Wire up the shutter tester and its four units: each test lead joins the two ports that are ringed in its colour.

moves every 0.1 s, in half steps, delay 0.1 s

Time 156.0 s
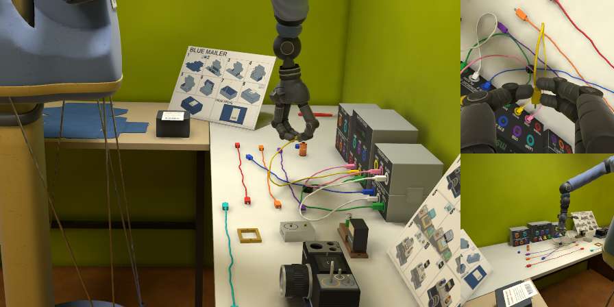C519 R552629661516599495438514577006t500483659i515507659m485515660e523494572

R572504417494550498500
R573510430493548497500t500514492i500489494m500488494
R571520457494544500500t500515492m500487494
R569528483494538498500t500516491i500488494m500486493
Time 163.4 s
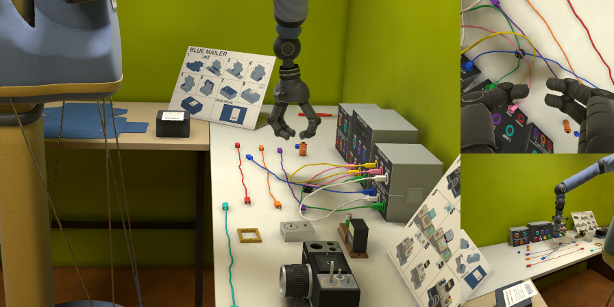C519 R549632679515599500420512559026t500475658i515524660m485524660e531494585

R438510589504444506500
R439510592504444506500e525516555
R439510592504444506500e525512566
R440510590504446506500e524512570
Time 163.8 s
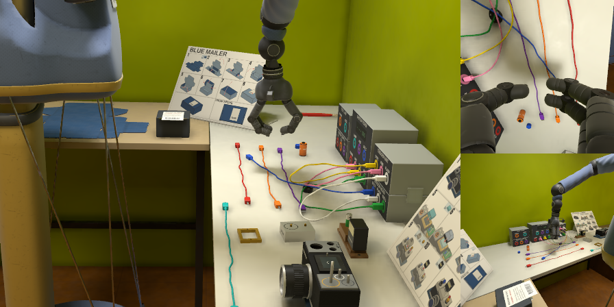C519 R536635699509599508402507520026t500475658i515524660m485524660e537496599

R441512588501446507500e525516572
R444518581501446507500e522520574
R455526570501448507500e518524568
R472532543500458504500e513526544
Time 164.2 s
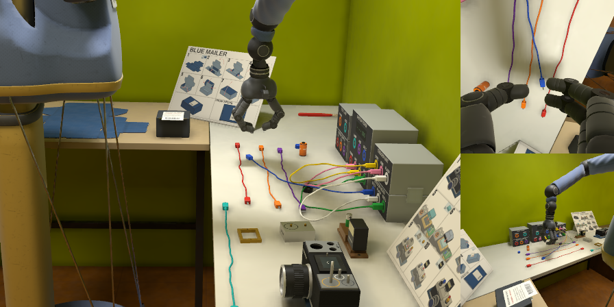C519 R523638718500599511402503478026t500475658i515524660m485524660e543498617

R486532518501472503500e506526522
R494518504
R496504500502496501500
hold
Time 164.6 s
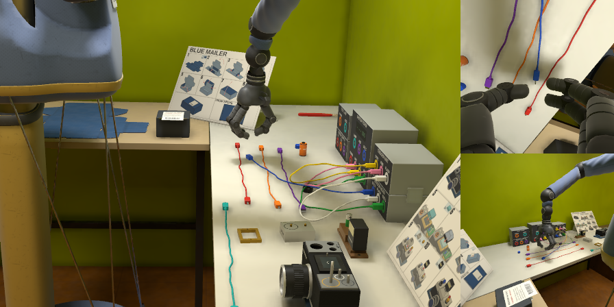C519 R520645723495599510410500457026t500475658i515524660m485524660e545502625

hold
hold
R499498502
hold
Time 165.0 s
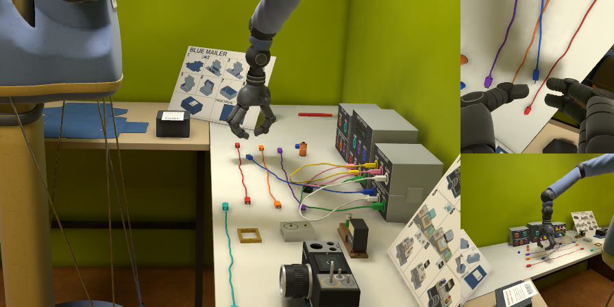C519 R519645723495599511410500456026t500475658i515524660m485524660e545503624

R499500502
R499500502
hold
hold
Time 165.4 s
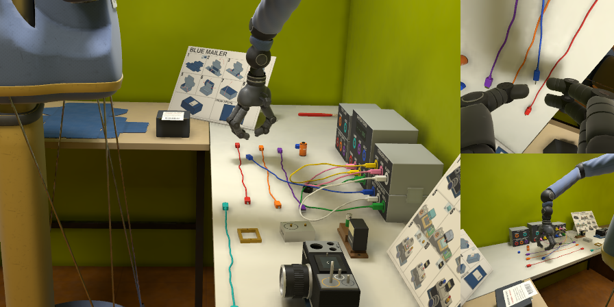C519 R520645724495599511410500456026t500475658i515524660m485524660e545503624

R497512501
R500530500
R502550501498502499500
R503562499
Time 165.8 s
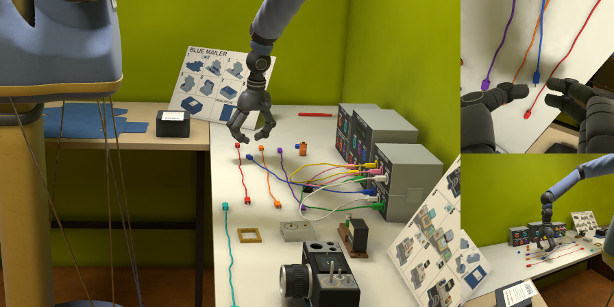C519 R520650723495599510410500457026t500475658i515524660m485524660e545506625

R500562500e504544506
R500552500
R497538501
R496526500
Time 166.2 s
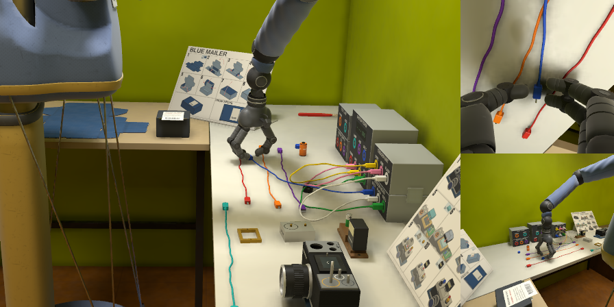C519 R521663723495599510410500457026t500475658i515524660m485524660e546515628

R497510501
hold
hold
R499500502t500505500i500497502m500495500
hold
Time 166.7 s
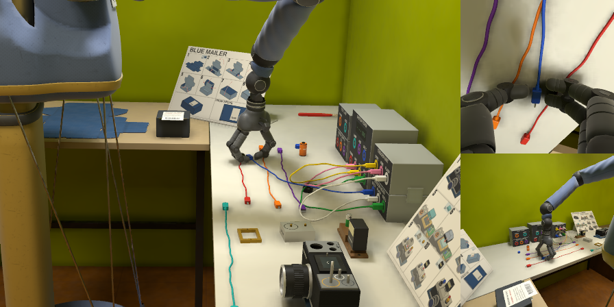C519 R520665723495599510410500457025t500475658i515523658m485524660e546518628

Ri500497502m500495500
Rt500503501i500497502m500495500
Rt500503501i500497502m500495500
Rt500503500i500497502m500495500
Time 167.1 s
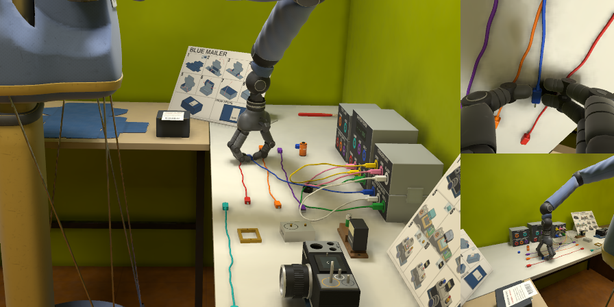C519 R520665723495599510410500457017t500480658i515519658m485519660e546518628

Rt500498500i500496502m500500499
Ri500496501
Ri500496501
Ri500496501
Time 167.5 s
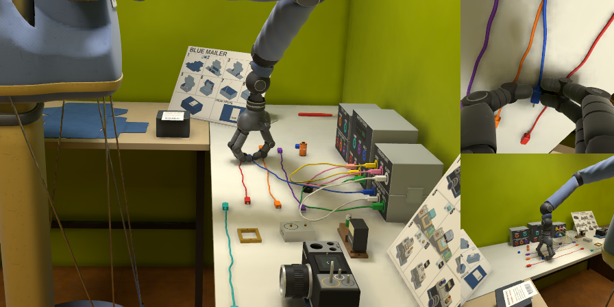C519 R520665723495599510410500457012t500480659i515514659m485516660e546518628

hold
Ri500497501
Ri500497501
Ri500497501
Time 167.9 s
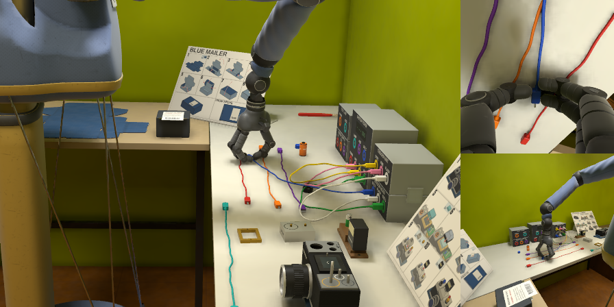C519 R520665723495599510410500457011t500480658i515510659m485517660e546518628

Ri500496501
hold
R499500502i500496501
Rt500504499i500499500m500498500
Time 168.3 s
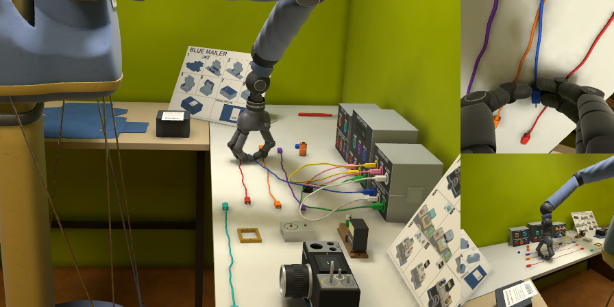C519 R520665723495599510410500457011t500479659i515508659m485517660e546518628

Rt500510495i500495497m500494497
Rt500515492i500491495m500489495
Rt500516492i500489494m500488494
hold
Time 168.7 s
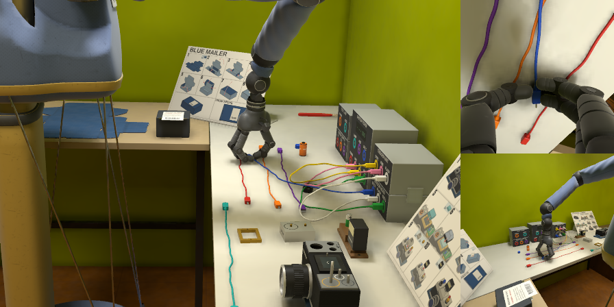C519 R520665723495599510410500457007t500482658i515507659m485516659e546518628

hold
hold
Rt500521486i500483490m500482490
Rt500526482i500479487m500478488
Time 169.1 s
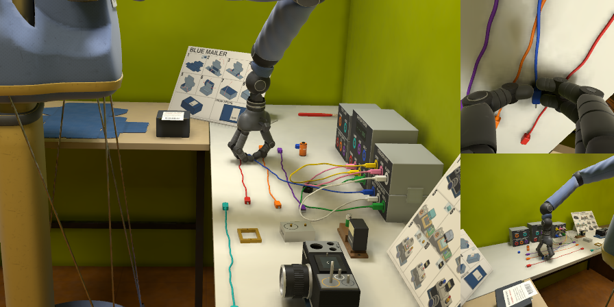C519 R520665723495599510410500457006t500483658i515507659m485515659e546518628

Rt500526481m500478487
Rt500526481i500479487
Rt500527481i500479487m500478487
R497496501t500526482i500480488m500479488
R497488501t500523485i500482490m500481490
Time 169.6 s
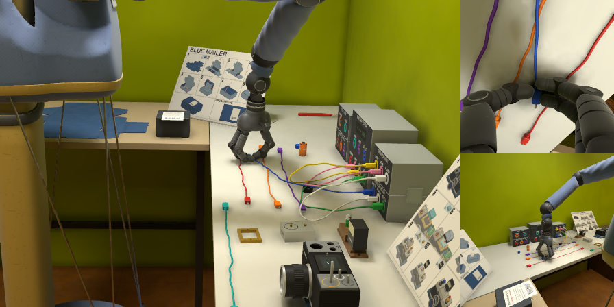C519 R520665723495599510410500457005t500483658i515507658m485515659e546518628

R500476500t500520487i500483491m500483491
R505456498500506500500t500518489i500486493m500485493
R516442491500516500500t500515491i500488494m500488494e494462472
R537438478499530502500t500513492i500489494m500489495e490458455
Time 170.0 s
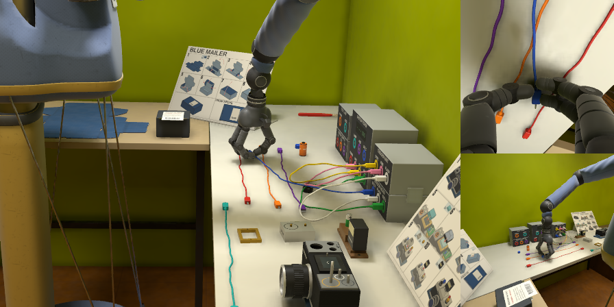C519 R521661723495599510409500458005t500483659i515507660m485515660e546514626

R554442468499544502500t500513493i500489495e486468438
R562446464499552502500t500514492i500488494m500488495e485472436
R562450464499554502500t500516491i500487493m500487494e484476442
R564450465499552502500t500517490i500486492m500486493e483478446
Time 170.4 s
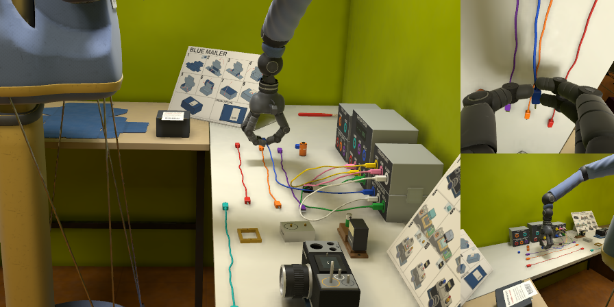C519 R532648716498599511401499489006t500483659i515507660m485515660e543506615

R564450465499552502500e482482448
R562450464499552502500i500487492e483482452
R560450464499552502500e483480457
R559454461499552502500
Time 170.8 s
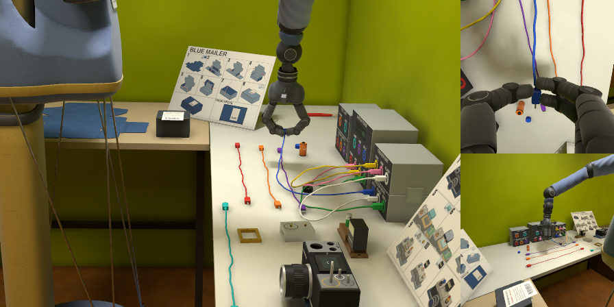C519 R547637708501599511404497529006t500483659i515506660m485515661e539501603

R557460454499552502500
R546478439499552502500
R533496423499552502500e474510436
R526508414499552502500e470514430
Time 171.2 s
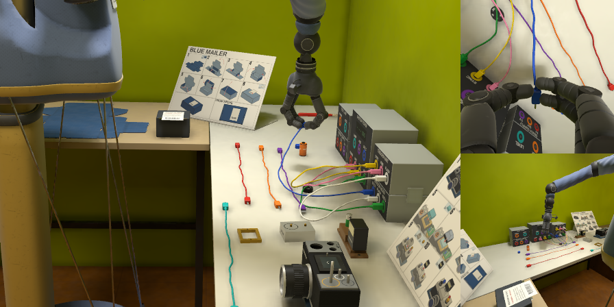C519 R559629697503599510423496564006t500483659i515506660m485515660e535499592

R525510411499552502500e468520429
R527516416499552502500e471522439
R534518427499552502500e476524452
R548524450501550503500e489524478
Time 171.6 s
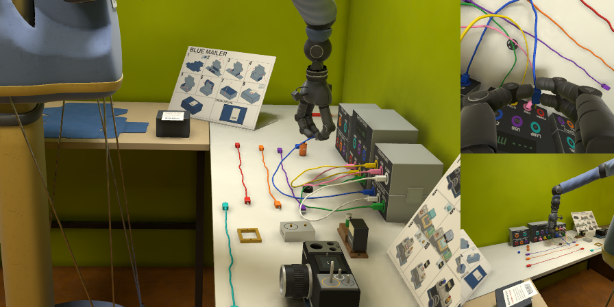C519 R565632680505599509451494587006t500483659i515506660m485515660e528502577

R558530474501546503500
R559530493499536502500
R555522503498524499500
R545514505499512497500
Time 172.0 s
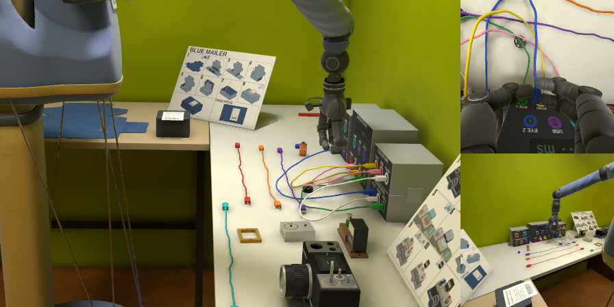C519 R578639670505600508488493599005t500483660i515506660m485515661e528507576

R532508502501504498500
R514502502t500516491i500488494m500487494
Rt500513493i500491495m500490495
hold
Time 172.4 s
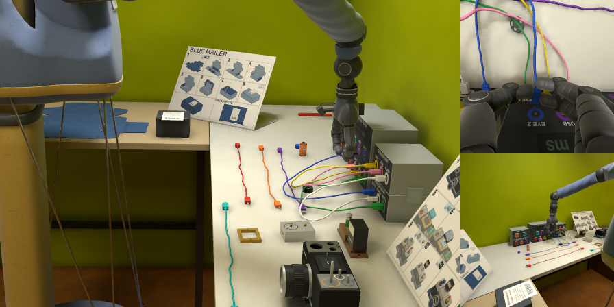C519 R586642670506600508494493600005t500483660i515506660m485515661e530510579

hold
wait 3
R497496503
hold
hold
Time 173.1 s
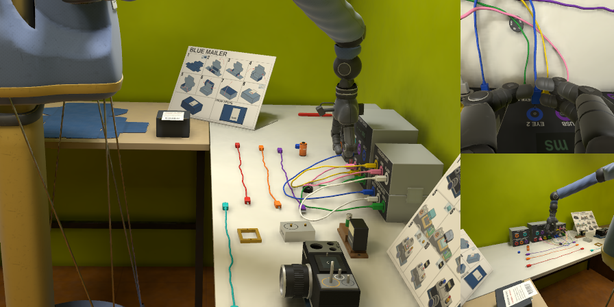C519 R586642671506600508493493600006t500483660i515506660m485515661e530510580

hold
R507498503500502500500
R515498506
R515500506
R510502502
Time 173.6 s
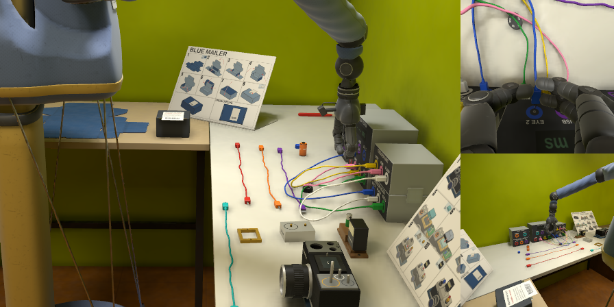C519 R588642671506600508494493600006t500483660i515506660m485515661e531510581

R506500500
R508498501e504500506
R512498503e505498509
R514496503
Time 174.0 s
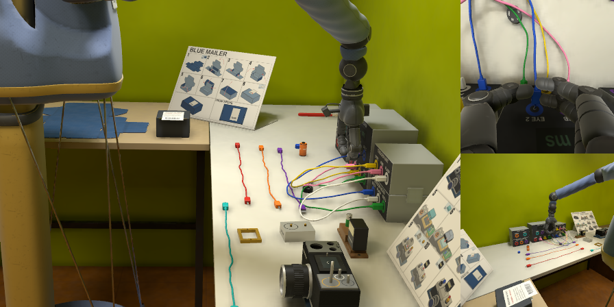C519 R590643671506600508494493600006t500483660i515506660m485515661e532510582

Rt500514492i500490495m500489495
Rt500515491i500489494m500488494
R501496503t500517490i500488493m500487493
Rt500517489i500487492m500486492
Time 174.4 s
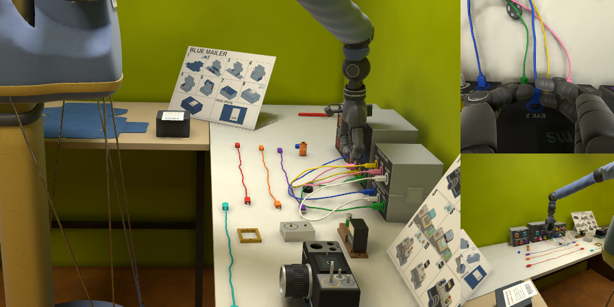C519 R592643671506600508494493600006t500482660i515506660m485515661e532510583

Rt500520487i500485491m500484491
R507494503t500528479i500478485m500477486
R516494504t500529478i500478484m500476485
R522494504i500477484
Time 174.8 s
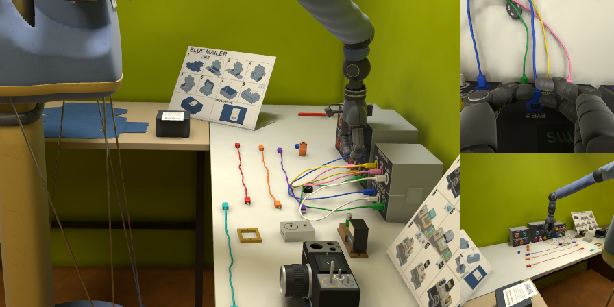C519 R592643671506600507494493600005t500483660i515506660m485514660e532510584

R525494503
R525494503
R518496503
hold
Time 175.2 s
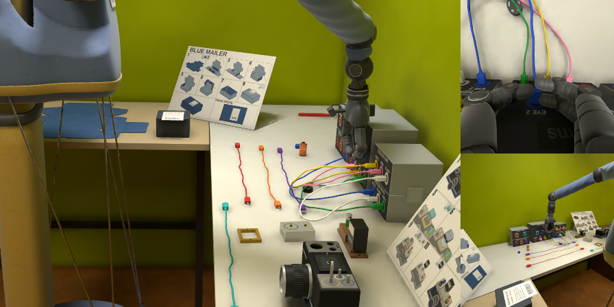C519 R594643671506600507494493600004t500483660i515505659m485514660e533510585

hold
R506496502
R497496503
R495496502
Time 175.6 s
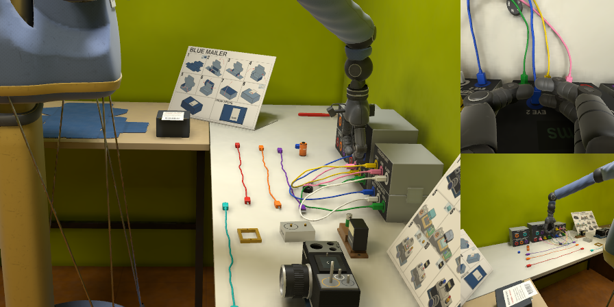C519 R594643671506600508494493600004t500483660i515505659m485514660e533510584

hold
hold
Rt500527480i500481487m500479487
Rt500514489i500495494m500490493
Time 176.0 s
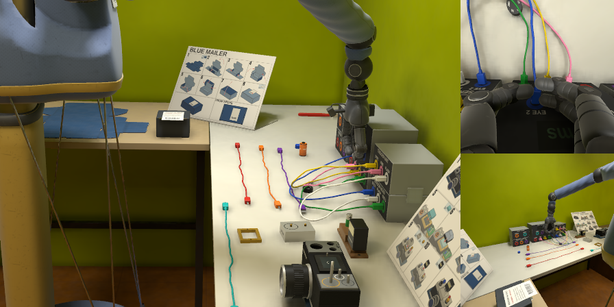C519 R594643671506600508494493600004t500483660i515505659m485514660e533510584

Rt500499496i500511499m500503498
R497496503t500493499i500517501m500508500
Rt500492500i500517502m500508500
Rt500493501i500510501m500507500
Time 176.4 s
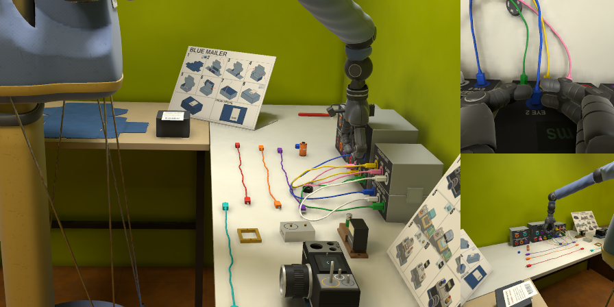C519 R594643672506600508494493600013t500480658i515514659m485518659e532510584

Rt500498500i500503500m500502500
hold
Rt500501500
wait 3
R496482500m500501500
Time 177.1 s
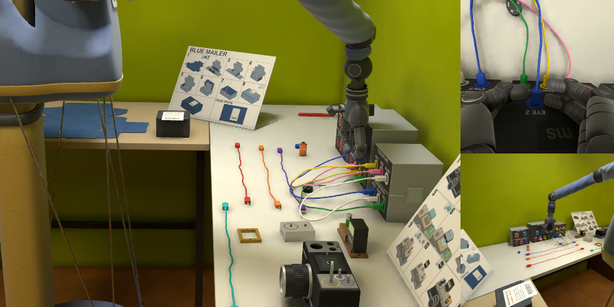C519 R593642672506600508494493600025t500475658i515523660m485523660e532510584

R489464500
R464452498e487476480
R435450502e483472474
R413458517498488499500
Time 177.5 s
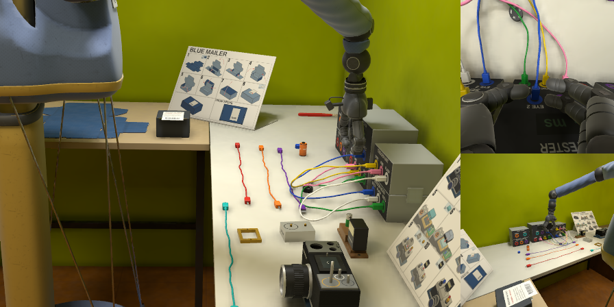C519 R592638671507599508494493600025t500475658i515523660m485523660e531507581

R407470538498472499500
R425488558498460499500
R450500570497452501500e523494544
R465506576497448501500e529494557
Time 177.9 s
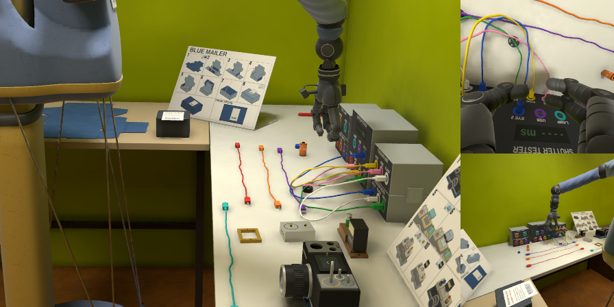C519 R572630678507599508476494597025t500475658i515523660m485524660e529503579

R469506576498448499500e527498556
R468506573499448497500e526498560
R466506573501450498500e524498559
R468504573501450498500
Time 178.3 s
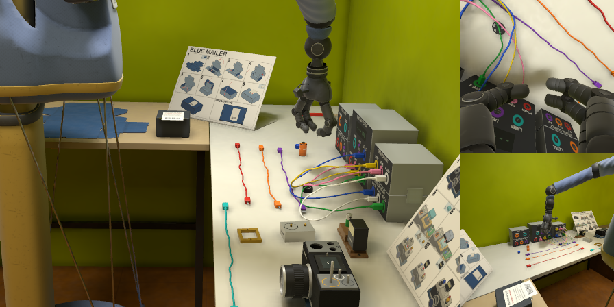C519 R566632693504600508444495583025t500475658i515523660m485524660e536501593

R470504574501450498500
R470506574501450498500
R469506572501448498500e518496568
R469506572499448497500e517494569
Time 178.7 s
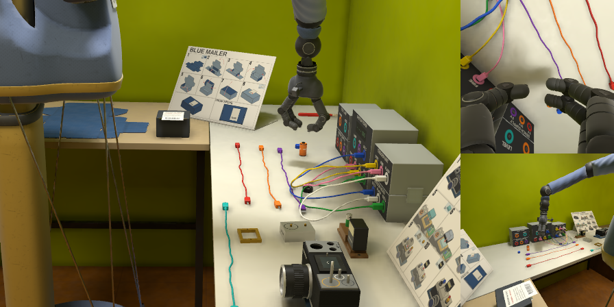C519 R560634709502600510417496555025t500475658i515523660m485524660e540500607

R468506573501450498500e516502567
R468506573501450498500e514502566
R471506572501450496500e512500567
R471508572501450496500e510504566
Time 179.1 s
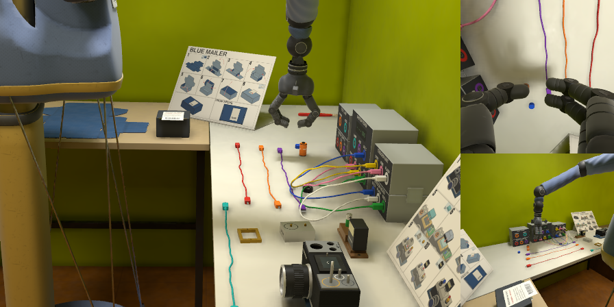C519 R553636726499600510401498514025t500475658i515523660m485524660e544499623

R472510569503450499500e507504568
R474518559503450499500
R480524546503454499500
R487528527501464498500
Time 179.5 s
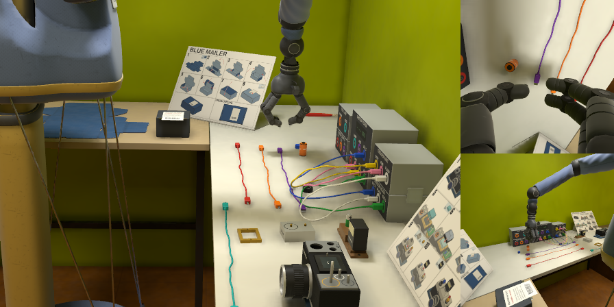C519 R547639741497599510403499475025t500475658i515523660m485524660e546499638

R496524511501476498500
R499512504503488499500
hold
hold
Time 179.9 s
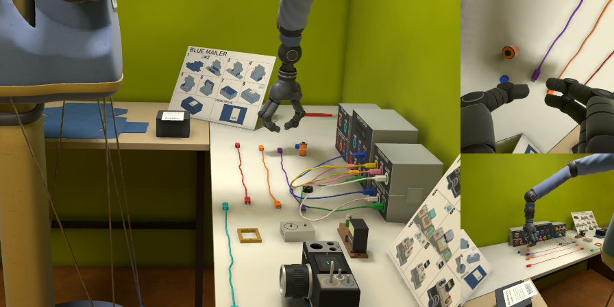C519 R546645745495599510410500456025t500475658i515523660m485524660e546501644

hold
R497512501500504500500
R498530499500506500500
R501552498498510499500
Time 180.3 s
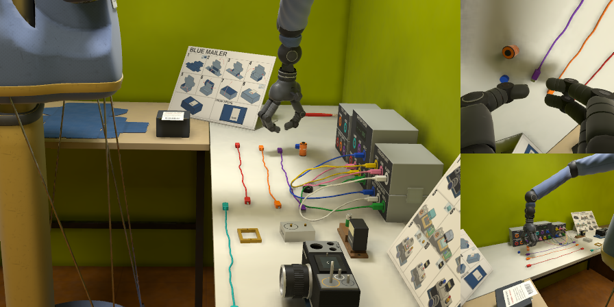C519 R546646745495599511410500457025t500475658i515523660m485524660e546502643

R501562496498512499500e504548510
R501562498500510500500e503546508
R498552499e502542505
R497540501e502532505
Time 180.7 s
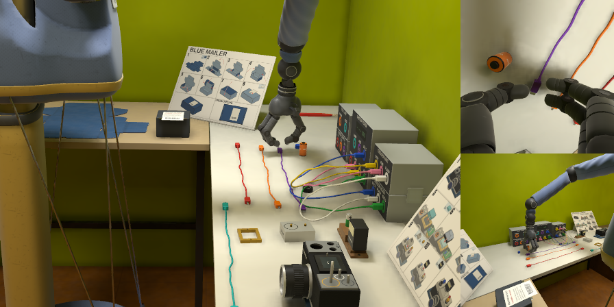C519 R546657744496599510407500463026t500475658i515523660m485524660e547511645

R499524502
R497510501
hold
Ri500502502
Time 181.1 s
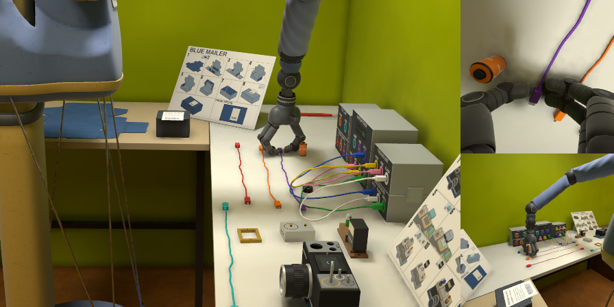C519 R546665744496599510407500464025t500475658i515522659m485524660e547516646

hold
R497500501t500504500i500498502m500496500
R497500503t500505500i500497501m500495500
R496500505
Rt500503500i500497501m500495500
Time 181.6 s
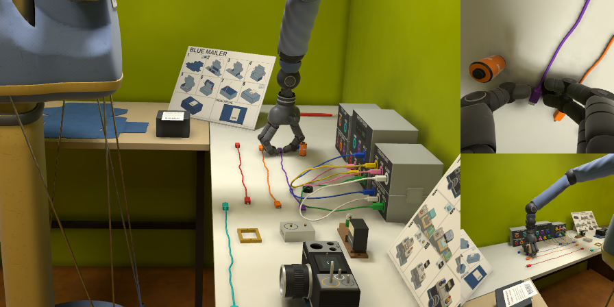C519 R546665744496599510407500464020t500478658i515521659m485521660e547516647

Rt500503500i500497501m500495500
Rt500503500i500497502m500495500
Rt500503500i500497502m500495500
Rt500498500i500497501m500501500
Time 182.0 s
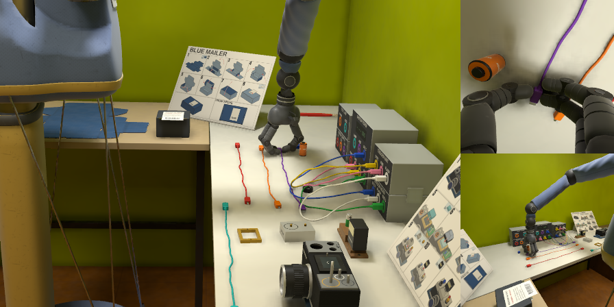C519 R546665744496599510407500464011t500482659i515516659m485515660e547516647

Ri500496501m500501500
Ri500496501
Ri500496501
Ri500497501
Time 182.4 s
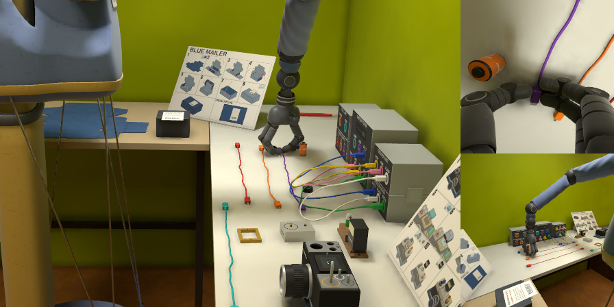C519 R546665744496599510407500464012t500480658i515513659m485516660e547516647

Ri500496501
hold
Ri500496501
Rt500501500i500501501
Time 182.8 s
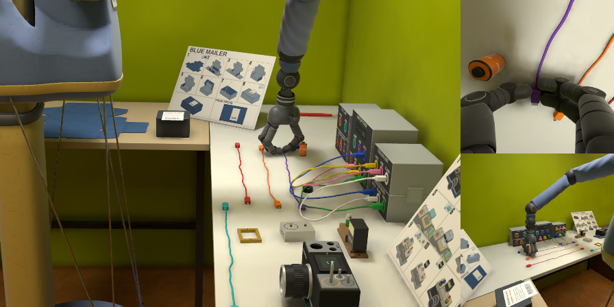C519 R546665744496599510407500464011t500480659i515509659m485516660e547516647

Rt500507497i500497499m500495498
Rt500513494i500493496m500490495
Rt500516491i500489494m500487493
Rt500515492
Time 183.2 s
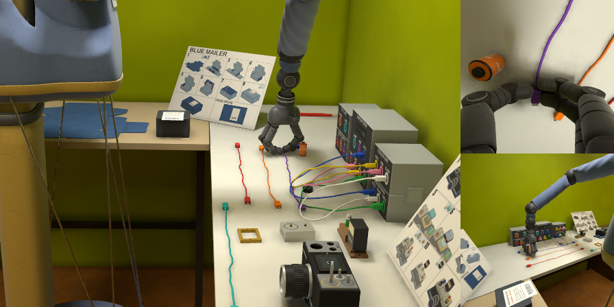C519 R546665744496599510407500464007t500482658i515509659m485515660e547516647

R497492501
R497482501
R497464501m500487494
R497444501t500511494i500491496m500490495
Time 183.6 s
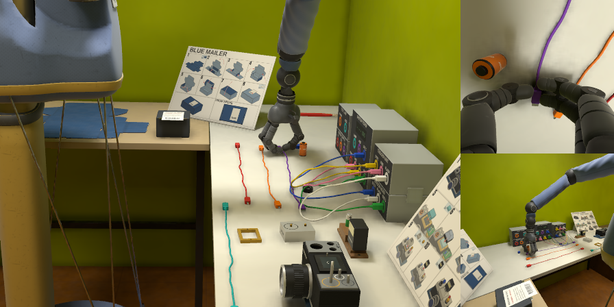C519 R546663744496599510407500464007t500483658i515509659m485515660e547515646

R494428500500502500500t500510495i500492497m500491496
R490420498502508501500t500511494i500491496m500490495e496454473
R475418488506518502500e493456452
R455416478509530504500t500513493i500490495m500488495e491464421
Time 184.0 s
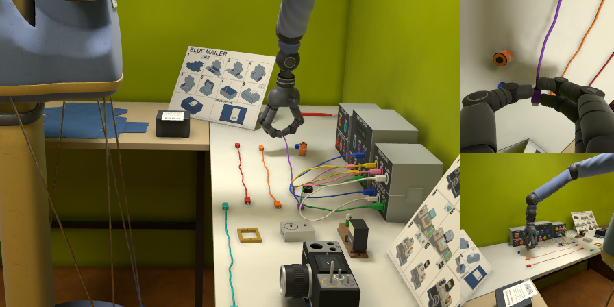C519 R545647744497599512405501469007t500483658i515509660m485515660e547506642

R440418467513542505500t500512493i500491495m500490495e487476404
R432420464515546506500t500513493i500490495m500488495
R432420464516548504500t500515492i500489494m500487494
R430422465516548502500t500515491i500488493m500486493
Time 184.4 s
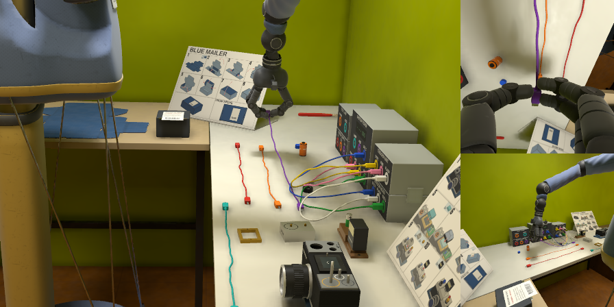C519 R532629736500597523400500500006t500483659i515508659m485515660e544499622

R430424465515548500500e477478424
R430422465515548500500t500516491e475468438
R433424469516548498500i500488494e477464450
R437430468514548497500e481456473
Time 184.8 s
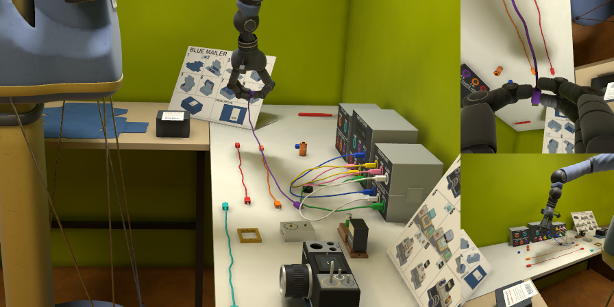C519 R517612728511594533407498537006t500483659i515508659m485515660e539493606

R470454477507548499500
R514488491501546503500
R556520505496538505500
R582542511493532508500e511522520
